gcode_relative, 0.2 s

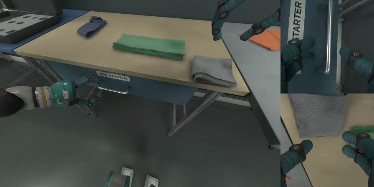R 475 -131 279, 26 0 -96, 0 100 0, 43, tips 0 -30 146, 12 30 147, -12 30 147. L 366 241 69, 70 -52 -49, -57 0 -82, 36, tips 0 27 145, 12 -26 147, -12 -26 146. Base. Head 15 54. Camera 179 19 372, 57 15 -81, 26 -97 0

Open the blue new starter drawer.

T2 G91 G1 X13.1 Y-1.3 Z-11.6 A0.0 B0.0 C0.0 S35.7
